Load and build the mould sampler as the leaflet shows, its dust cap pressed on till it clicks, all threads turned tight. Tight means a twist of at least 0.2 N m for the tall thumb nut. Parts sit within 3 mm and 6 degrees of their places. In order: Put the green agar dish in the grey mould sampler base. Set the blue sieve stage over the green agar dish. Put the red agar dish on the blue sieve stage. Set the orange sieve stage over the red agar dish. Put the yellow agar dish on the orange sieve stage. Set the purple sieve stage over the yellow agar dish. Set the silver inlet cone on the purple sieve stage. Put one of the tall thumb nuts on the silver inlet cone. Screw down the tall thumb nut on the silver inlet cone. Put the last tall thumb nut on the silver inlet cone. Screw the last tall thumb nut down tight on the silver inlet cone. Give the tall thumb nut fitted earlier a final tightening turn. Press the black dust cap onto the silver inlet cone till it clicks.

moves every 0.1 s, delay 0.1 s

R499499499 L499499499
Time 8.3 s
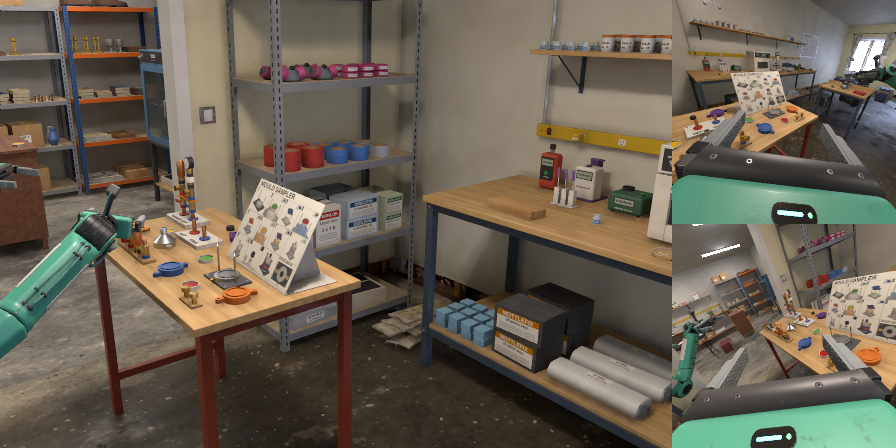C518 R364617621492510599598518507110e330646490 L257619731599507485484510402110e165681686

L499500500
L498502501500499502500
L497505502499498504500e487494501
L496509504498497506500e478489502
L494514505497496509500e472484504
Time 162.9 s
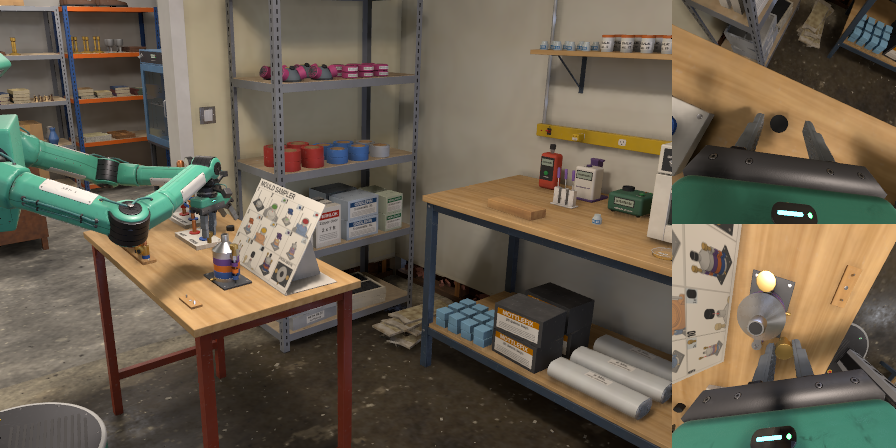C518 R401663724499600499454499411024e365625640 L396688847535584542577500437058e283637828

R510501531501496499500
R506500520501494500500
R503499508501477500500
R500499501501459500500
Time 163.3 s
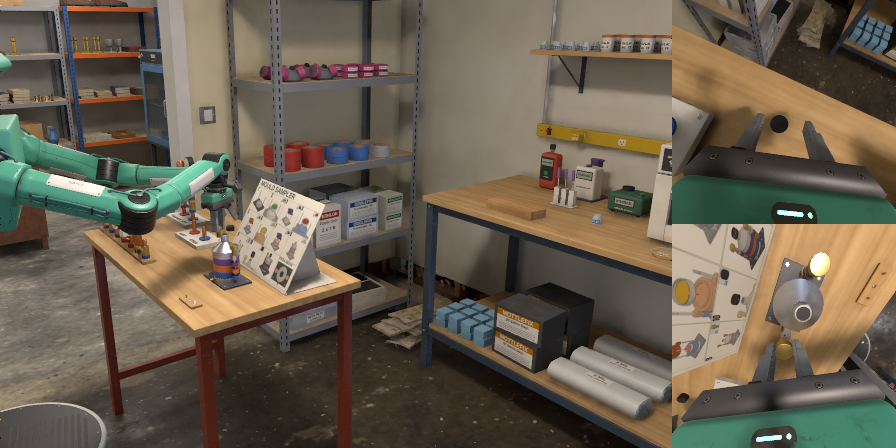C518 R405663734499600500470500404024e365623650 L396688847535584542577500436058e283637828

R499500498501450500500
R499499499501447500500
R499499499501447500500
R499499499501448500500
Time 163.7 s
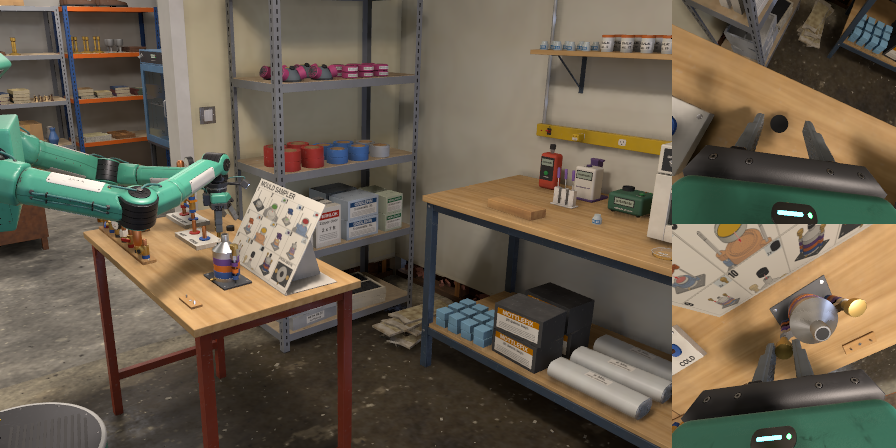C518 R405663734500600500535500406024e366620649 L396688847535584542577500437058e283637828

R499499499501447500500
R500498499500447500500
R499499498500447500500
R499499499501447501500
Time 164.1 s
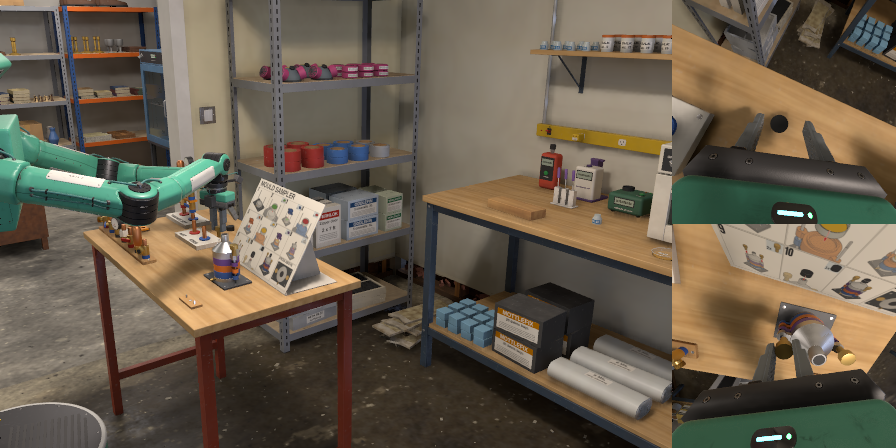C518 R405663734500600500590500457024e367617648 L396688847535584542577500437058e283637828

R499499499501448501500
R499499499501448500500
R499499499501447500500
R499498499500447500500
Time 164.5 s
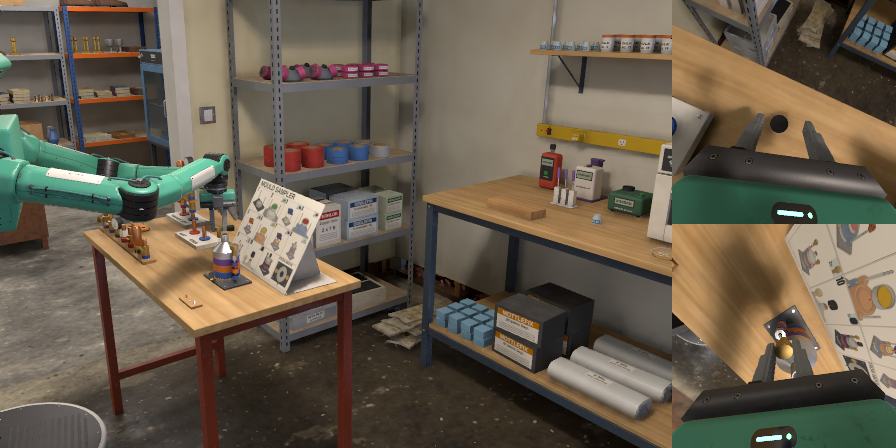C518 R405664733500600500591500541024e367614647 L396688847535584542577500437058e283637828

R499498500500447500500
R499499500501447501500
R499499499501447501500
R499499498500448500500
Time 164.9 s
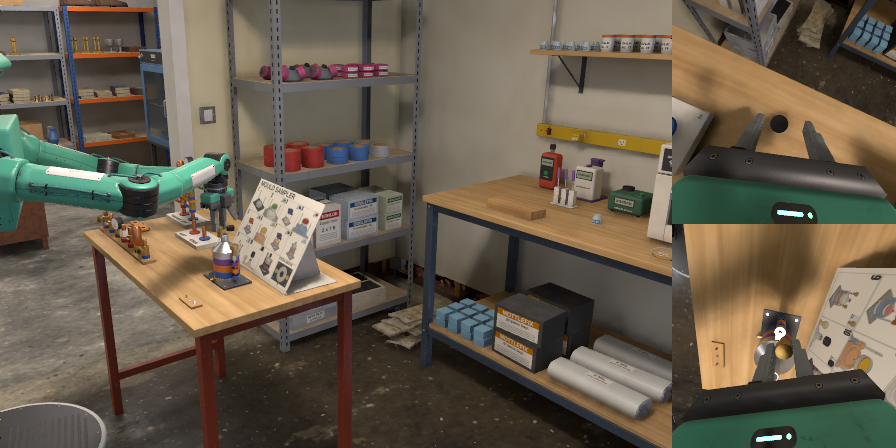C518 R405663734499600500545500589024e368612648 L396688847535584542577500436058e283637828

R499499499500448500500
R499499499501447500500
R499499499501447500500
R499498499501451500500
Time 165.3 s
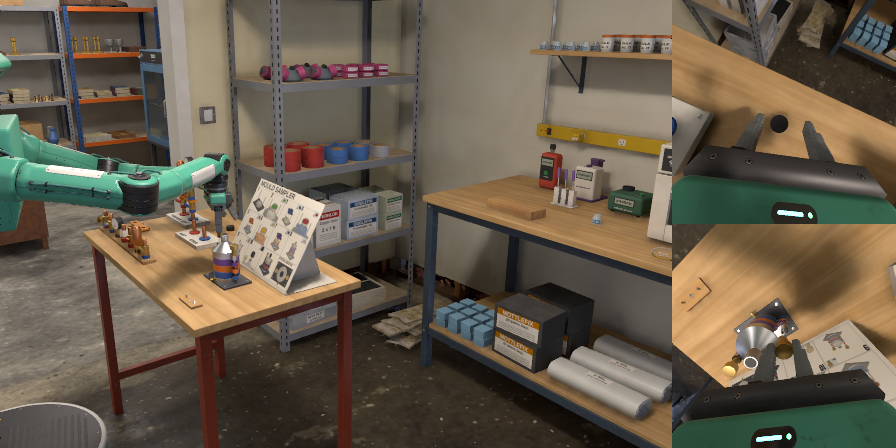C518 R405664734500600500470500595024e368610647 L396688847535584542577500436058e283637828

R499498499500469501500
R499499499500488500500
hold
R499499499500500500500
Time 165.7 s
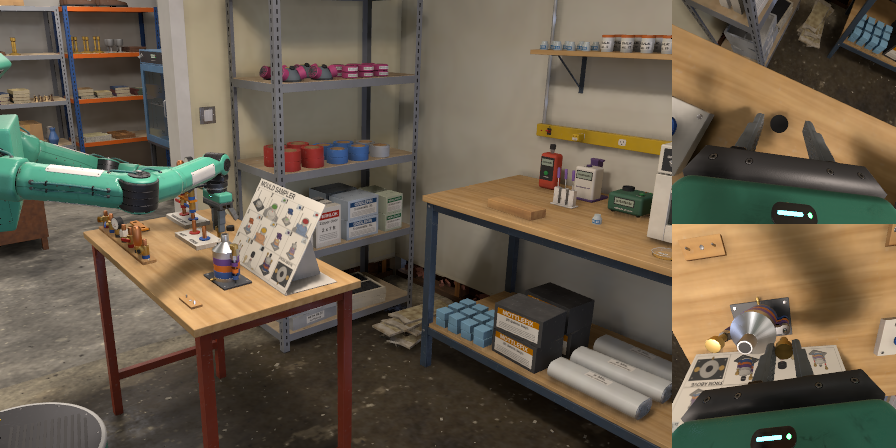C518 R405663734500600500437500578024e368609647 L396688847535584542577500437058e283637828

hold
hold
hold
R497501499
R496504498
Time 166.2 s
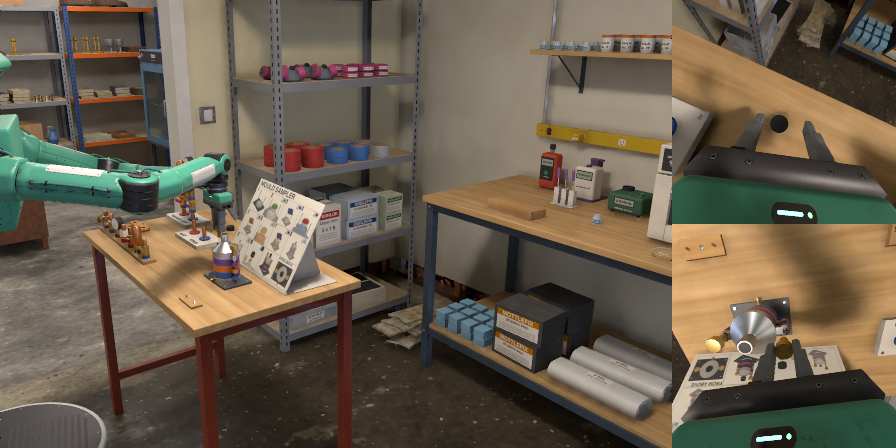C518 R405663734500600500437500578024e368609647 L396688847535584542577500437058e283637828

R495507497
R495509497
R496508498
R498505498
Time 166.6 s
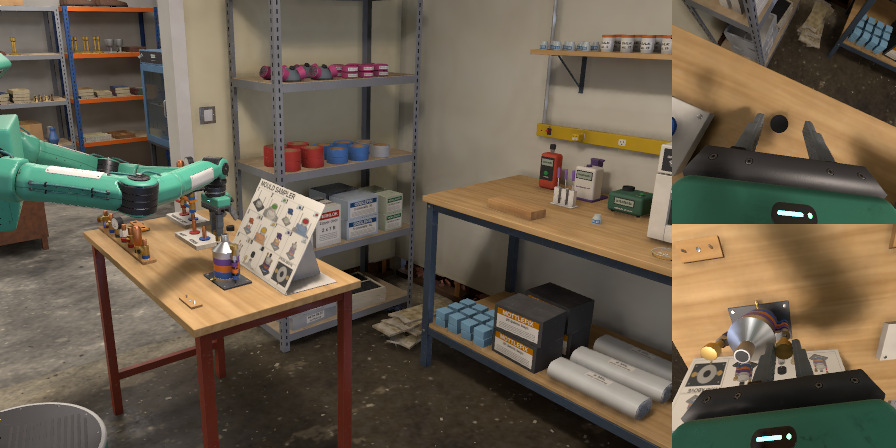C518 R403668733500600500437500578024e368611646 L396688847535584542577500437058e283637828

R501501500
R501500501
R499500500
R497501499
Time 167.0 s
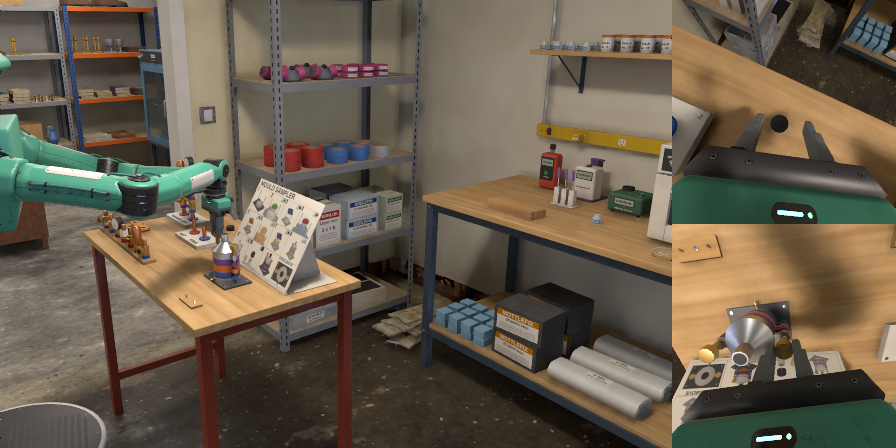C518 R403668733499600500437500578024e368612646 L396688847535584542577500437058e283637828

R497501497
R500500496
R501499498
R500500500
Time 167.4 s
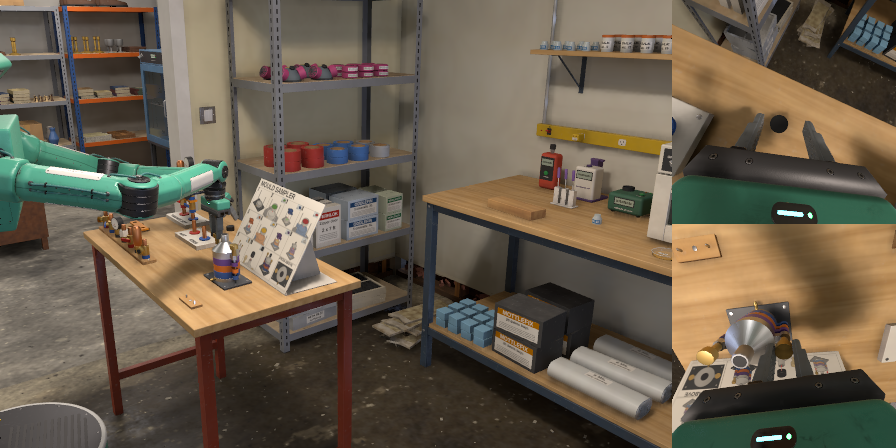C518 R403669733499600500437499578024e368612645 L396688847535584542577500437058e283637828

R500502500
R499504499
L499499499
hold
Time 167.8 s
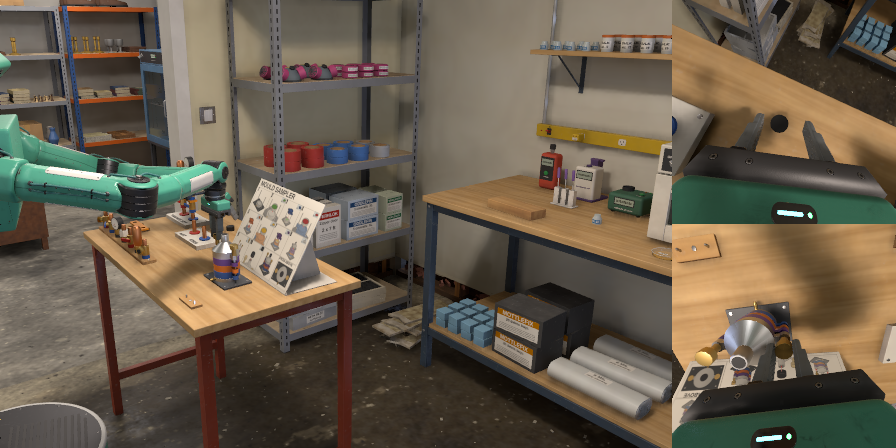C518 R403669733500600500437500578024e368612646 L396688847535584542577500437058e283637828

hold
R500501499500508500500
R500500499500518500500
R500500499499534499500
R500500499499548499500e498508503
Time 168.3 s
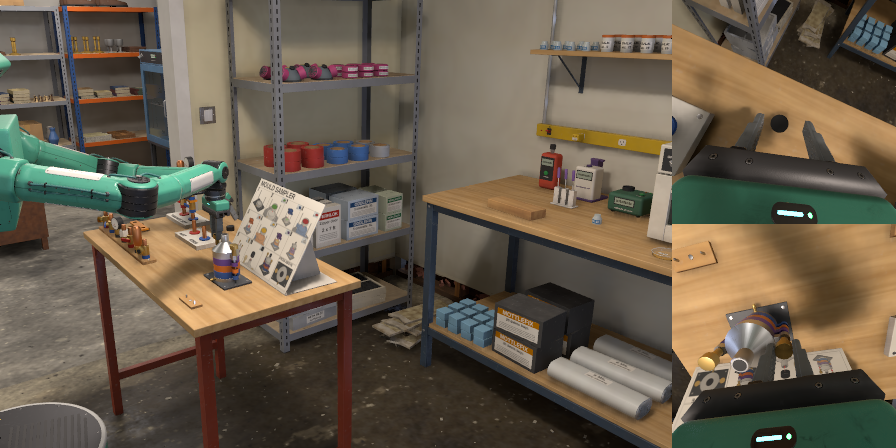C518 R403669733499600500447500585024e368612646 L396688847535584542577500436058e283637828

R500500499499554499500
R500500499499556499500
R500500499499557499500
R500500499499557499500
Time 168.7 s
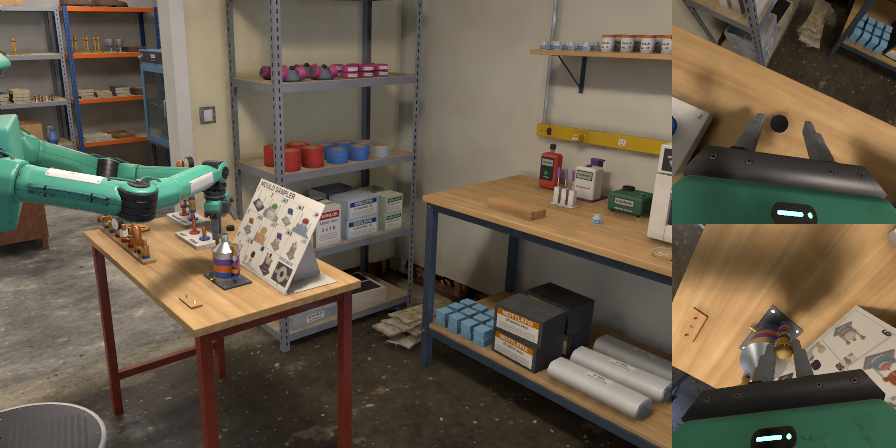C518 R403669733499600500517500599024e367615646 L396688847535584542577500436058e283637828

R500500499498556500500
R500500499498557500500
R500500499499557500500
R499500499499556499500
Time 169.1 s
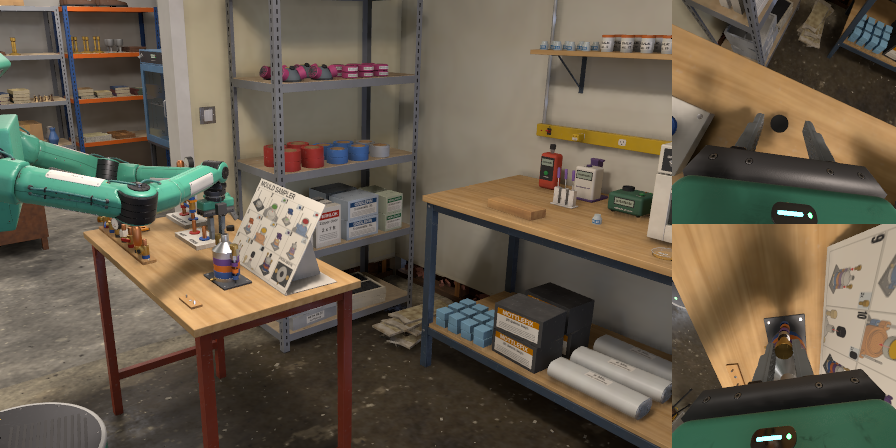C518 R403669733499600500589500546024e367618646 L396688847535584542577500437058e283637828

R499500499499557499500
R499500499499557500500e497511505
R499500499499556500500
R499500499499556500500
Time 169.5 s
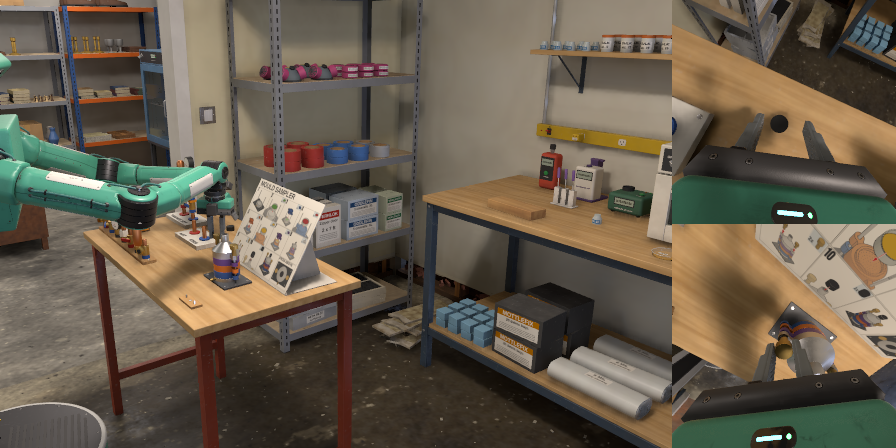C518 R403670733500600500597501476024e366620647 L396688847535584542577500437058e283637828

R499500499499556500500
R499500499499556499500
R499500499499556499500
R499500499499556500500
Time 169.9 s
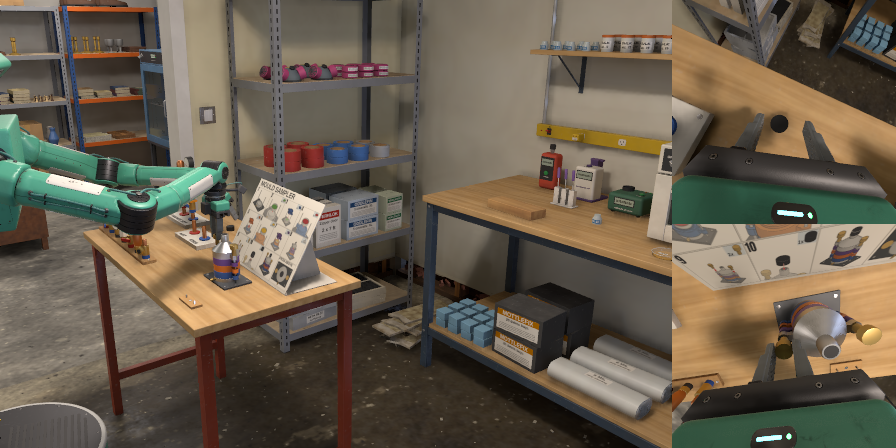C518 R403670733499600501549501413024e365623647 L396688847535584542577500437058e283637828

R499500499498556500500
R499500499498556500500
R499500499498555500500e496510508
R499500499499555500500
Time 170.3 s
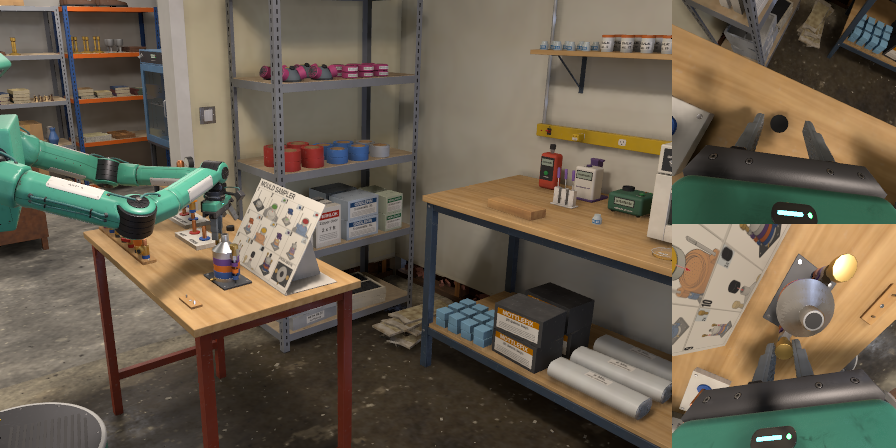C518 R403670733499600501460500408024e364628648 L396688847535584542577500436058e283637828

R499500499499556500500
R499500499498556500500
R499500499498556500500
R499500499499552500511
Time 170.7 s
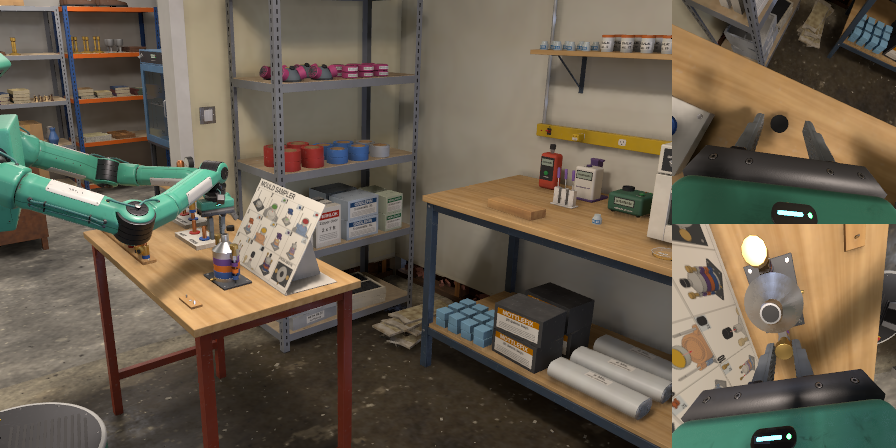C518 R403670733500600500410500457024e363631649 L396688847535584542577500437058e283637828

R499500499499533500500
R499500499500513500500
hold
R499498500500496500500
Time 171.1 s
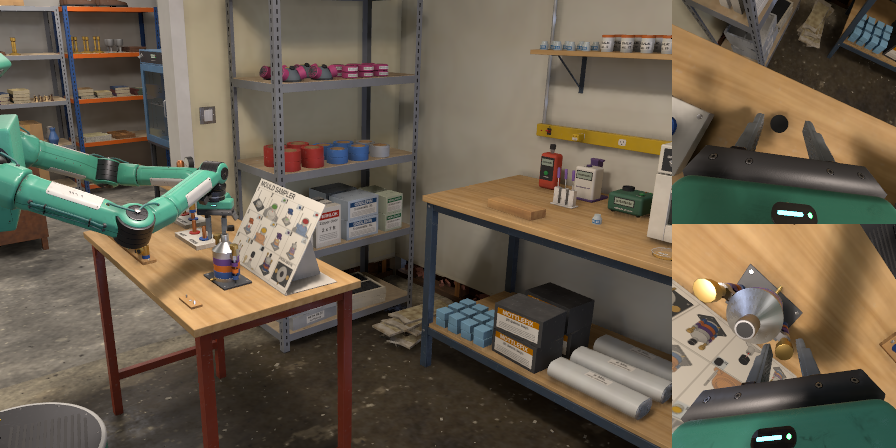C518 R403670733500600500400500505035e361633651 L396688847535584542577500437058e283637828

R499498500500477501500
R499499499500456501500
R499499499501446500500
R499499499501444500500e503492499
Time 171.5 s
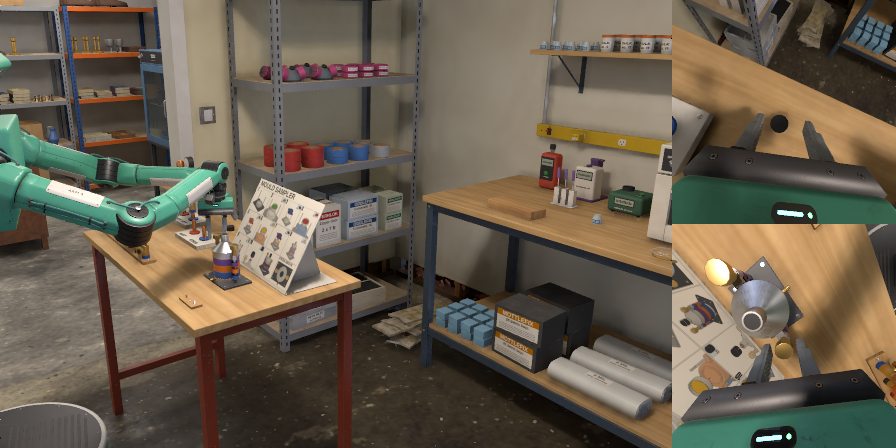C518 R403670733499600500404499474035e362631650 L396688847535584542577500436058e283637828

R500498499501445500500
R499499499501444500500
R499499499501444500500
R499499499501444501500
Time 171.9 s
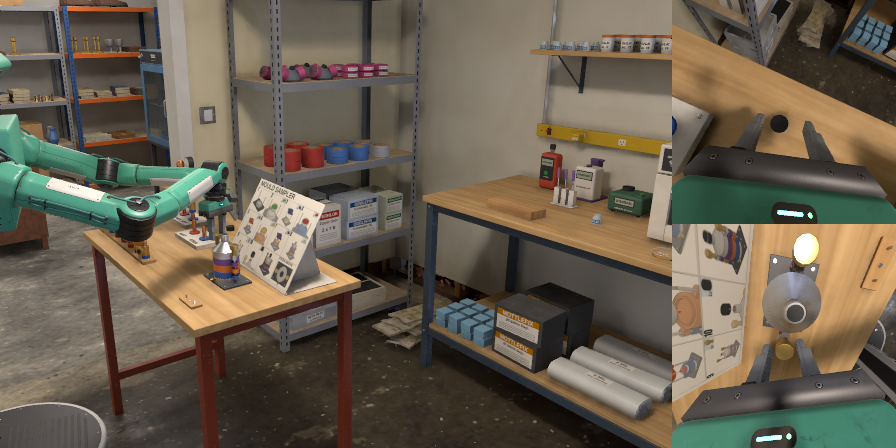C518 R403670733500600500453500412035e364627649 L396688847535584542577500437058e283637828

R499499499500444500500
R499499499501445500500
R499498499501444500500
R499499498501444501500
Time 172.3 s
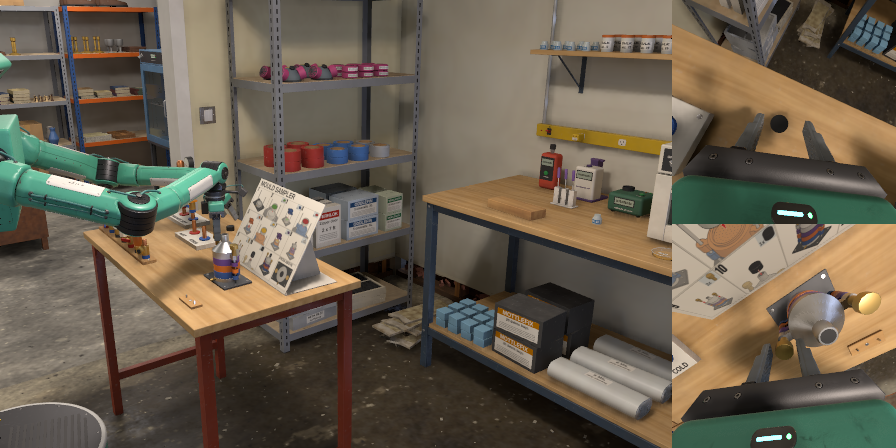C518 R403670733500600500532500405035e365623648 L396688847535584542577500437058e283637828

R499499499501444501500
R499499499501444500500
R499499499501444500500
R499499500501444500500
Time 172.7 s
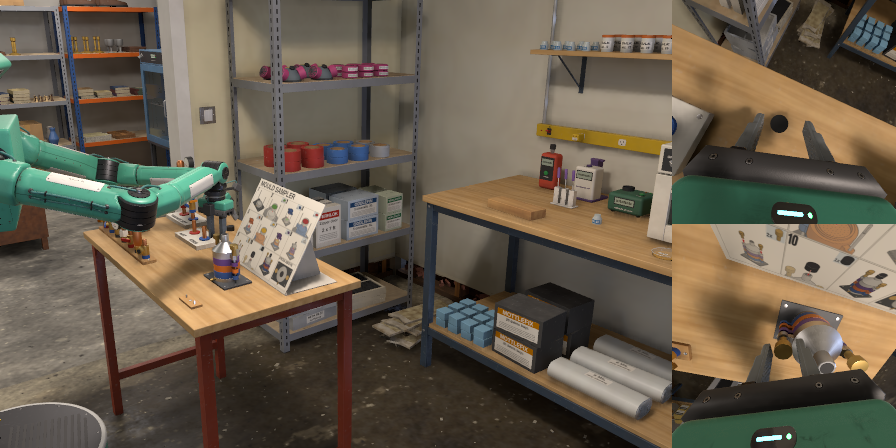C518 R403670733500600500591500459035e366620647 L396688847535584542577500437058e283637828

R499499500501444500500
R499499499500444501500
R499499499500444501500
R499499499501445500500
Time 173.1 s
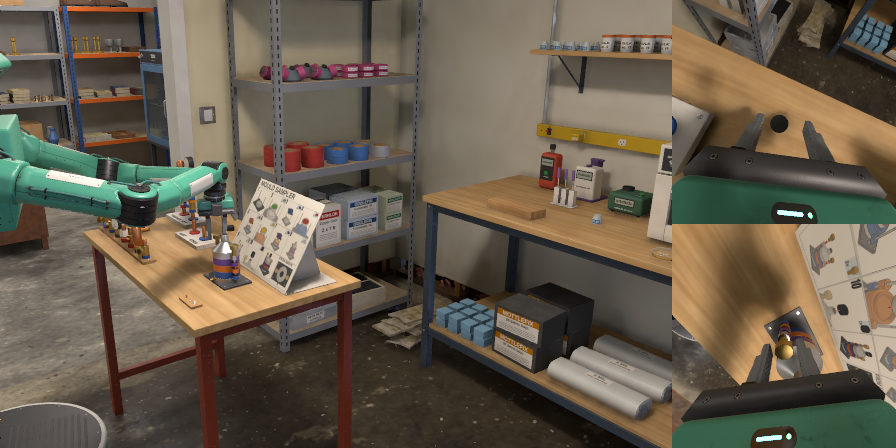C518 R403670733499600499588501548035e367616647 L396688847535584542577500437058e283637828

R499499499501444500500e500499502
R499499499501444501500
R499499499501444501500
R499499499501444500500
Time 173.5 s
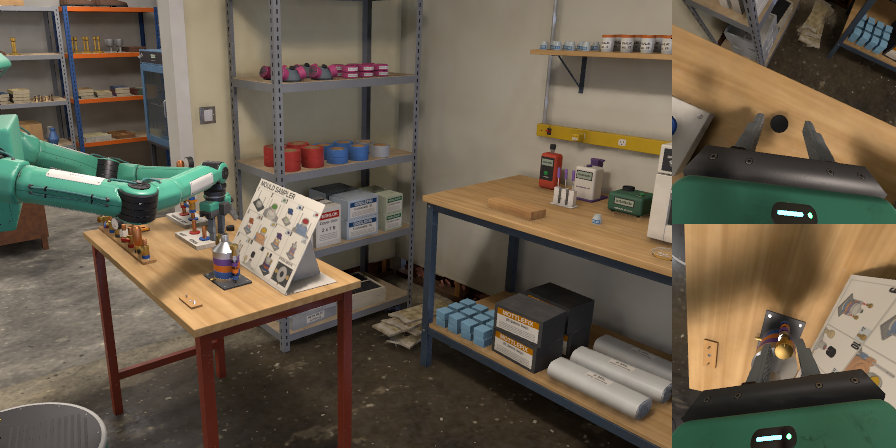C518 R403670733499600500535500594035e367616646 L396688847535584542577500437058e283637828

R499499499501444500500
R499499499501444500500
R499498499500444500500
R499499499500448500500
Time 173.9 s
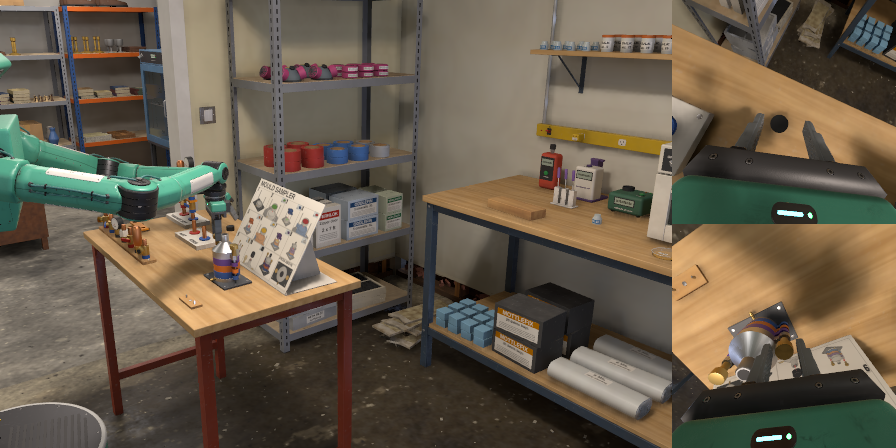C518 R403670733500600500455500590035e367613646 L396688847535584542577500437058e283637828

R499499499500467500500
hold
hold
hold
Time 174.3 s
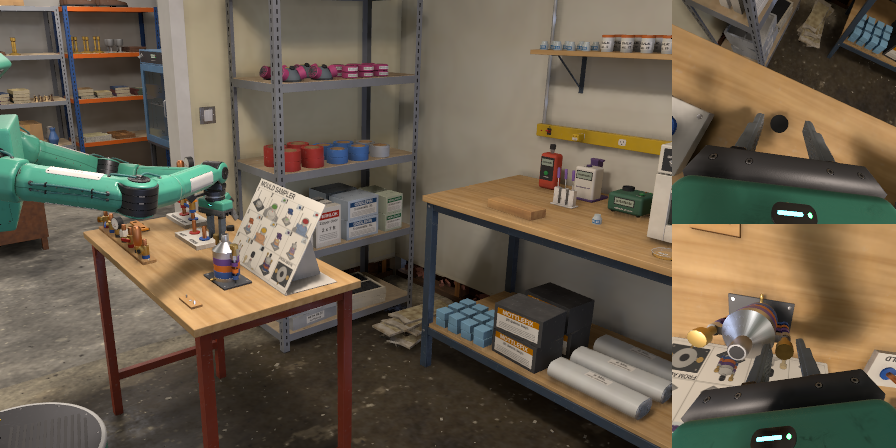C518 R403670733500600500418500557035e368612646 L396688847535584542577500437058e283637828

R499499500500500500465
hold
R499499499
hold
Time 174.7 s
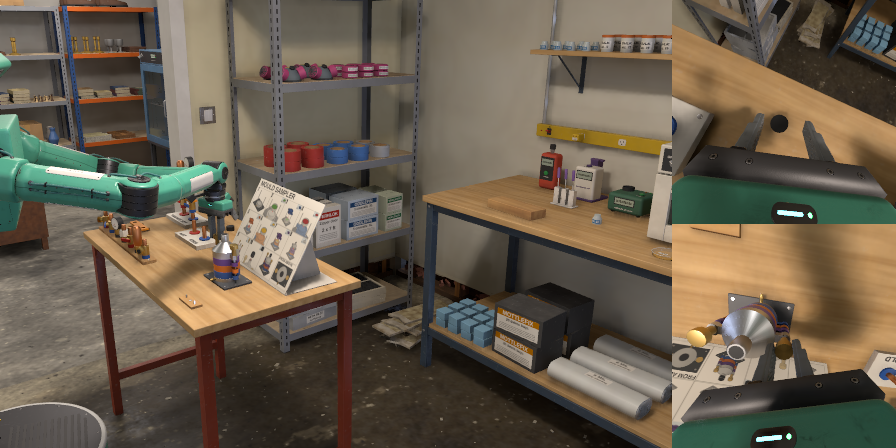C518 R403670733500600500418500557025e368612646 L396688847535584542577500437058e283637828

R500499499500512500500
R500499499500534500500
R500499499500550500500
R500499499499556500500
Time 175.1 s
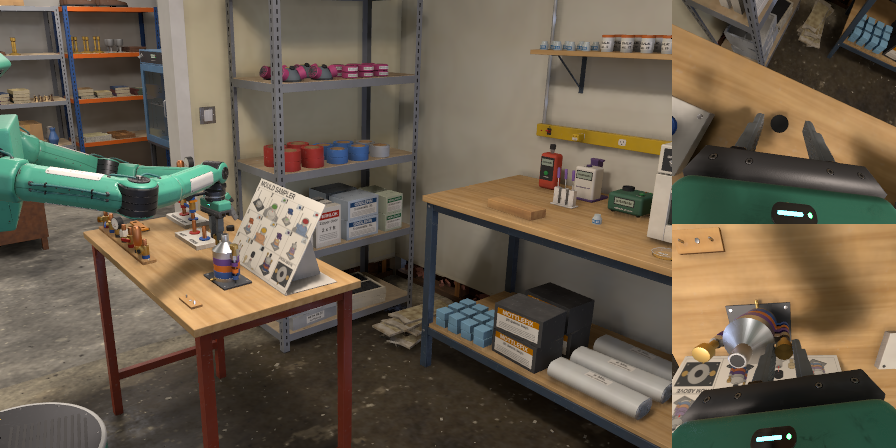C518 R403670733499600500448500586025e368613646 L396688847535584542577500437058e283637828

R500499499499556499500
R500499499499556499500
R500499499499556499500
R500499499499556499500e498509504
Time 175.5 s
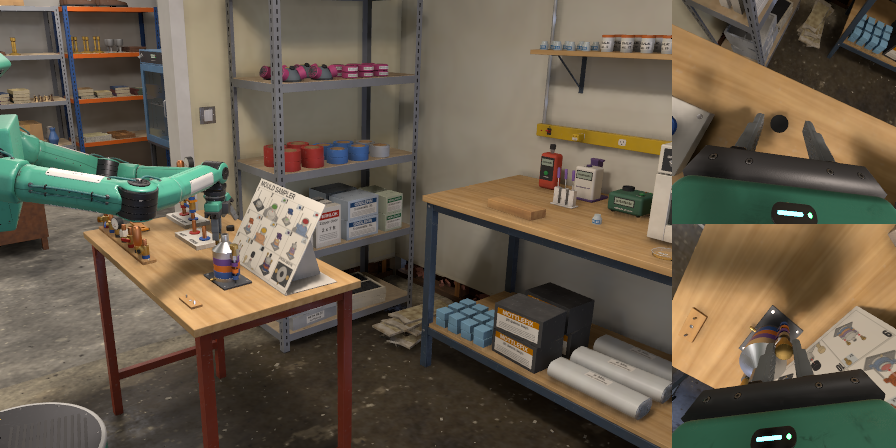C518 R403670733499600500517500599025e367614646 L396688847535584542577500437058e283637828

R500499499498556499500
R500499499498556500500
R500499499499556500500
R500499499499556500500
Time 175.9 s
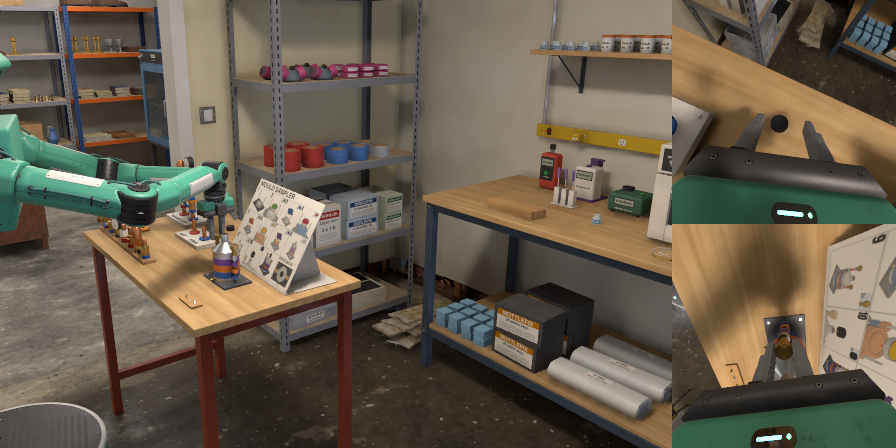C518 R403670733500600500584500555025e367617646 L396688847535584542577500437058e283637828

R499499498499556500500
R499499498498556500500
R499499499498556500500
R499499499499556500500
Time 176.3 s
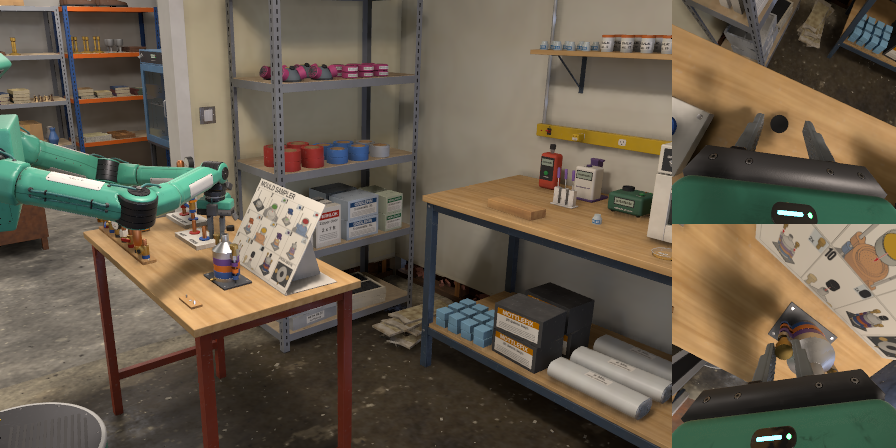C518 R403670733500600500597500477025e366619646 L396688847535584542577500437058e283637828

R499500499499556499500
R499500499499556499500e497510506
R499500499499556500500
R499500499499555500500
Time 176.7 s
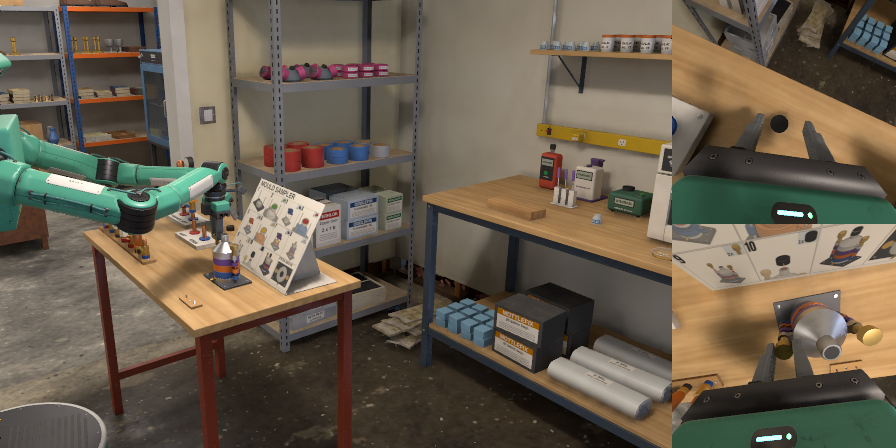C518 R403670733499600500541501409025e365623647 L396688847535584542577500437058e283637828

R499500499499556499500
R499500499498556499500
R499500499498556500500
R499500499499556500500
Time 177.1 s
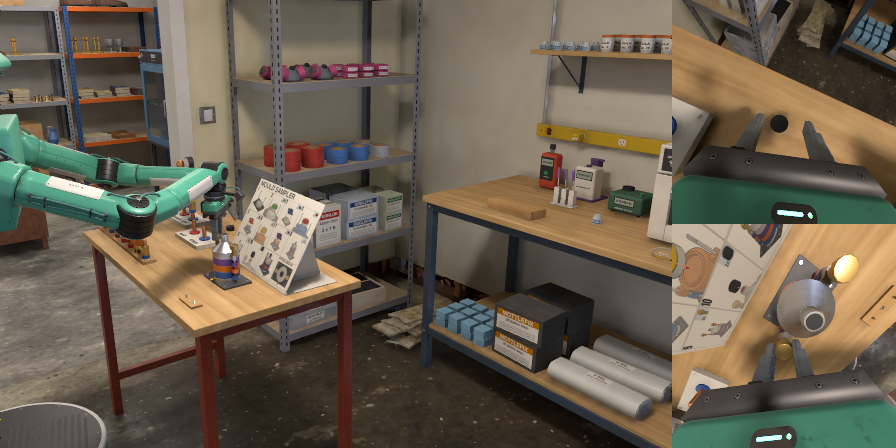C518 R403670733500600500471500404025e364626648 L396688847535584542577500436058e283637828

R499500499499556500500e496511508
R499500499499556500500
R499500499498556500500
R499500499498556500500
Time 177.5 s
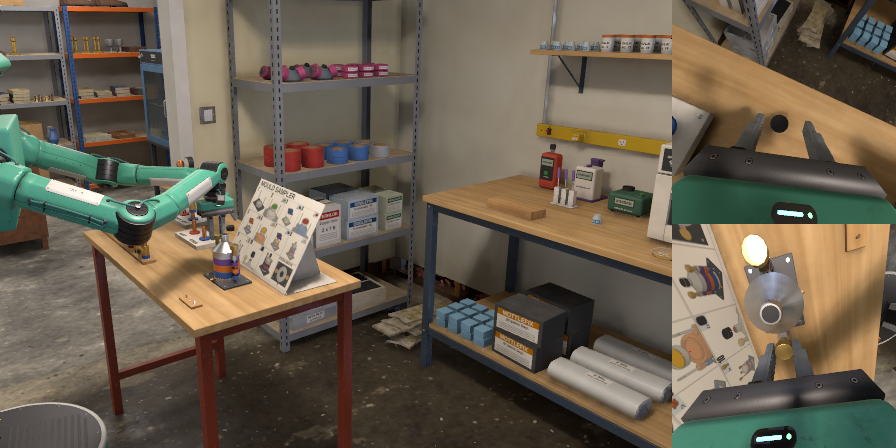C518 R403670733500600500406500465025e362631650 L396688847535584542577500437058e283637828

R499500500499544500511
R499499500500522501500
R499499499
R499499499500500500500
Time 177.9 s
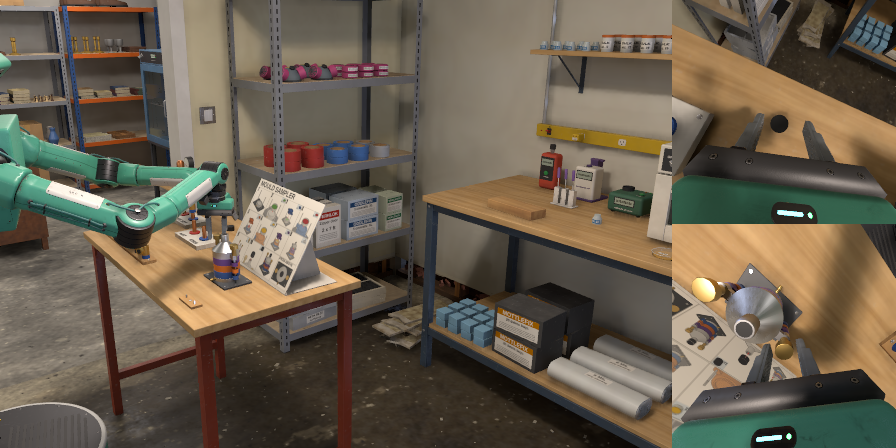C518 R403670733499600500400499505036e362633651 L396688847535584542577500437058e283637828

R499499499500487500500
R499498500501466500500
R499498499501450500500
R499499498501444500500
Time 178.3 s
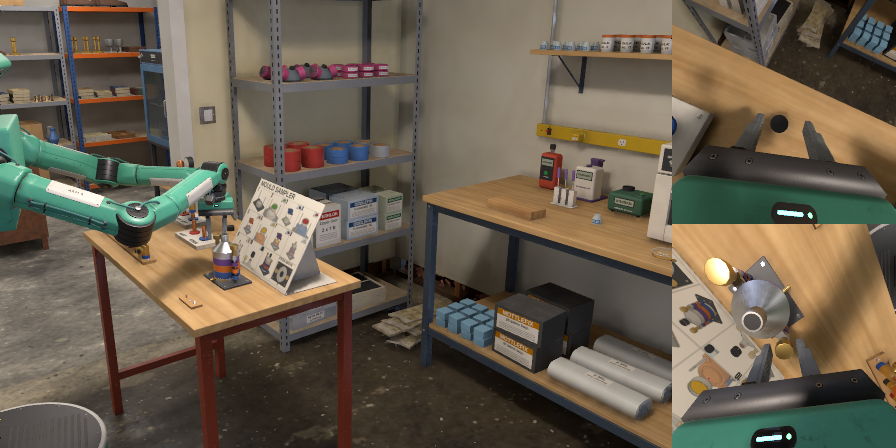C518 R403670733499600500407499464036e363631650 L396688847535584542577500437058e283637828

R499500499501444500500
R499499499501445500500
R499499499500444500500
R499498499500443500500
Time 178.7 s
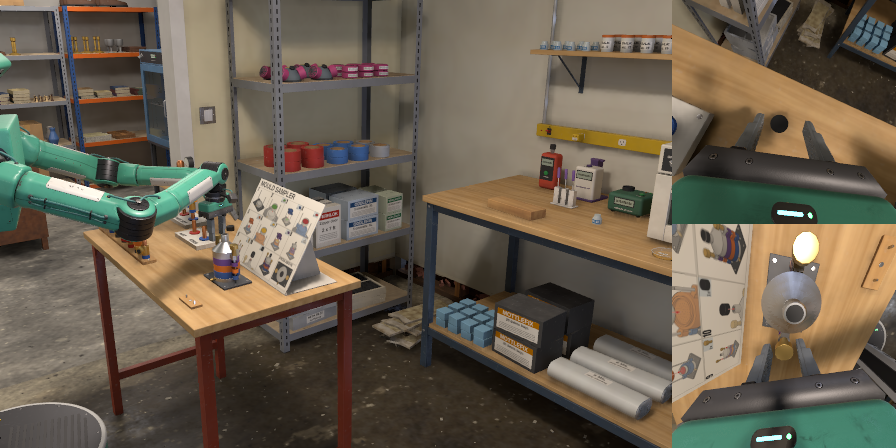C518 R403670733500600500463500407036e364626648 L396688847535584542577500437058e283637828

R499499499501445501500e502494502
R499499499501444501500
R500499499501444500500
R499498499501444500500
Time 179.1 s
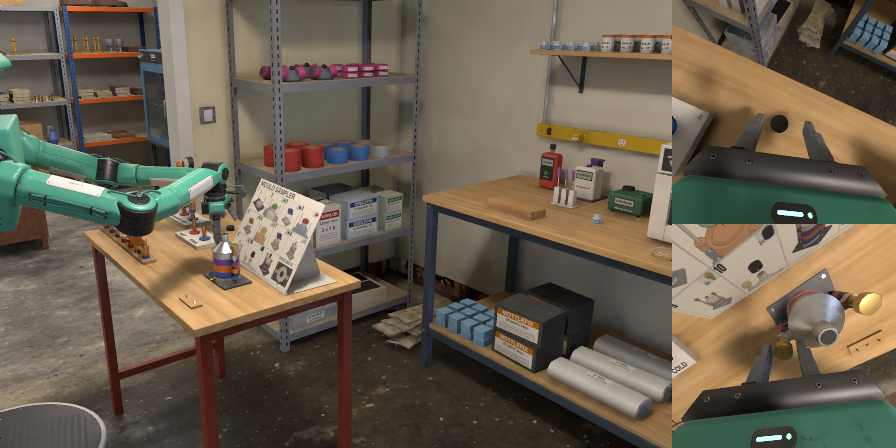C518 R403670733499600500533500406036e365624648 L396688847535584542577500437058e283637828

R499499499501444500500
R499499499501444501500
R499499499501444501500
R499499499501444500500
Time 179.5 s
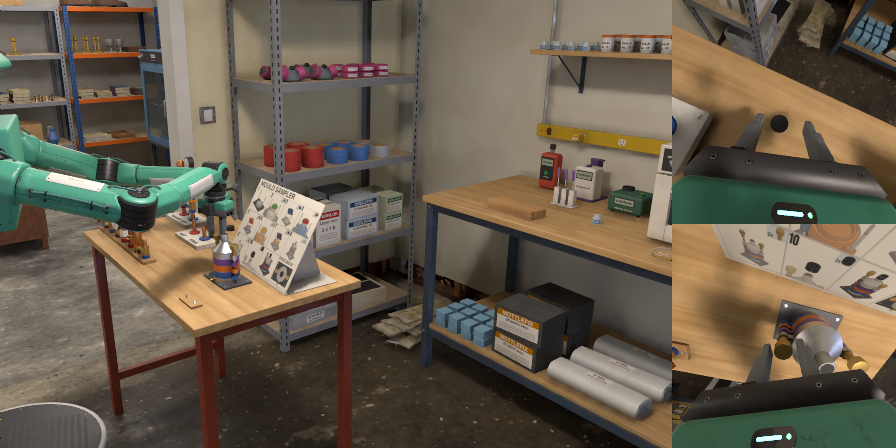C518 R403670733499600500592500460036e366620647 L396688847535584542577500437058e283637828

R499499500501445500500
R499499499501445500500
R499499499501444501500
R499499499500444501500
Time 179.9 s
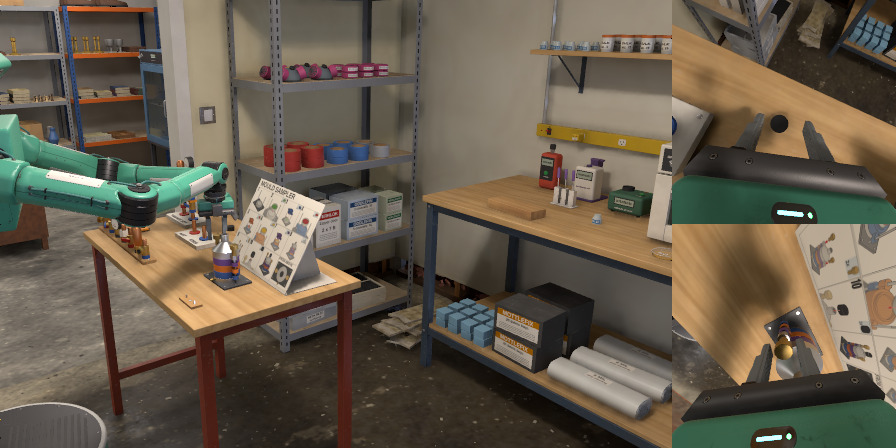C518 R403670733499600500588500548036e367617646 L396688847535584542577500437058e283637828

R499499499501444500500
R499499499501444500500
R499499499501444500500
R499499499501445500500
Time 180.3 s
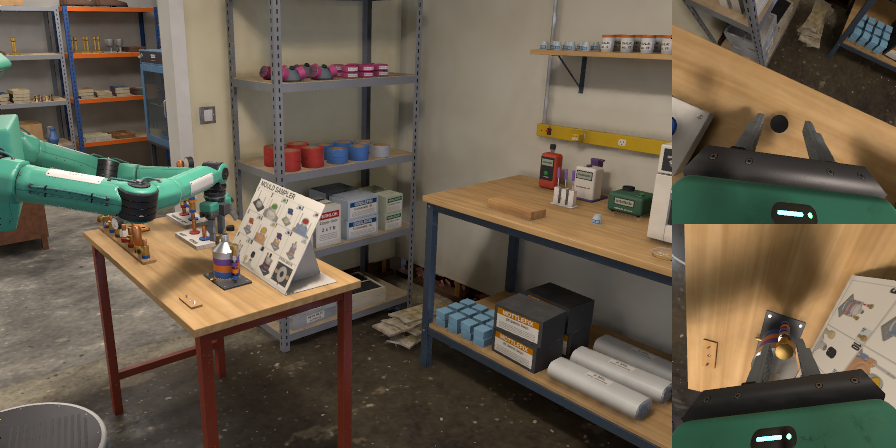C518 R403670733500600500524500597036e367614646 L396688847535584542577500437058e283637828

R499499499500445501500
R499498499500444501500
R499499500501444500500
R499499499501444500500
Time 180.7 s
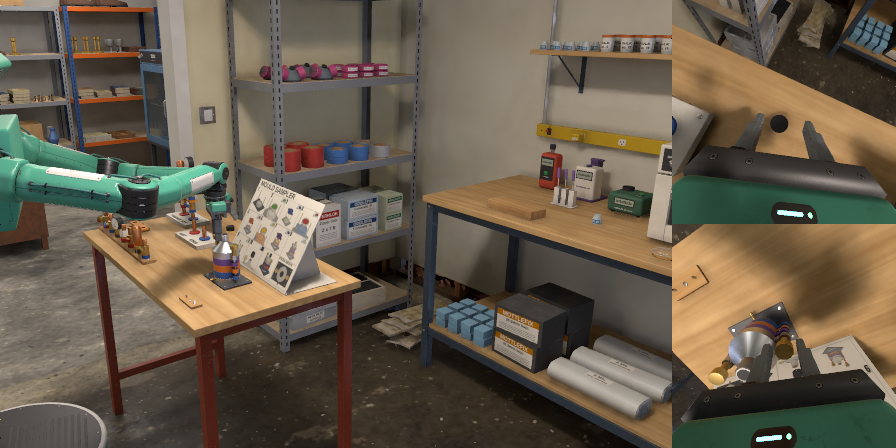C518 R403670733499600500455500589036e368613646 L396688847535584542577500437058e283637828

R499499499501456500500
R499499499500478500500
R499499499500494500500
hold
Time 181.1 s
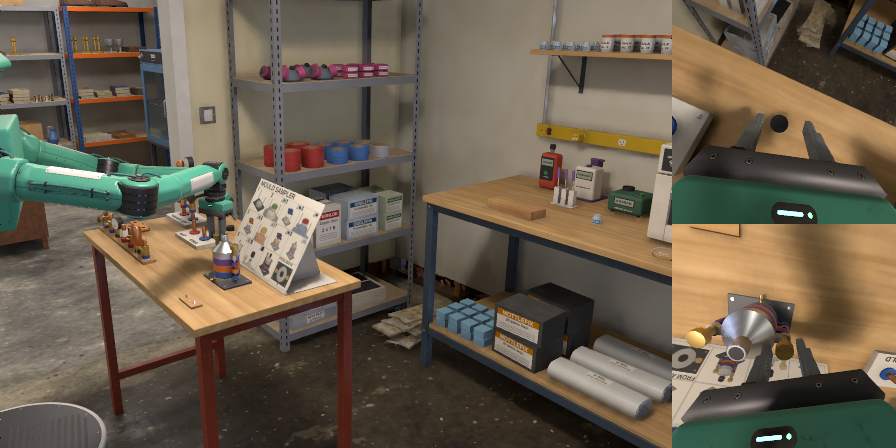C518 R403670733500600500417500556036e368611646 L396688847535584542577500437058e283637828

hold
R499499499500501500465
hold
hold
hold
